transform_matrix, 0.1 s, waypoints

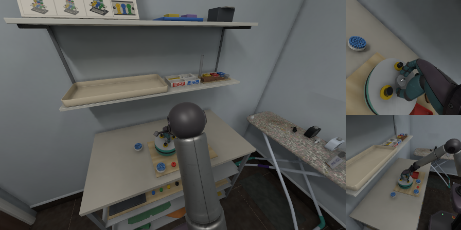R 632 -60 101, 6 -4 -100, 100 2 6, 42, tips 15 18 124, 24 75 126, 6 75 126, -10 40 65, -22 40 58. Base. Camera 25 123 741, 77 -29 -57, -35 -94 0
matrix: -0.019 0.998 0.058 0.632 0.999 0.022 -0.038 -0.060 -0.039 0.057 -0.998 0.101; gripper: 0.042; thumb: 0.015 0.018 0.124; index: 0.024 0.075 0.126; middle: 0.006 0.075 0.126; ring: -0.010 0.040 0.065; little: -0.022 0.040 0.058
base: 0.000 0.000 0.000

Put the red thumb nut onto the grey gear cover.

matrix: -0.013 0.999 0.047 0.632 0.999 0.015 -0.035 -0.060 -0.035 0.046 -0.998 0.110; gripper: 0.043; thumb: 0.015 0.017 0.124; ring: -0.010 0.040 0.066; little: -0.021 0.040 0.059
base: -0.001 0.000 0.000
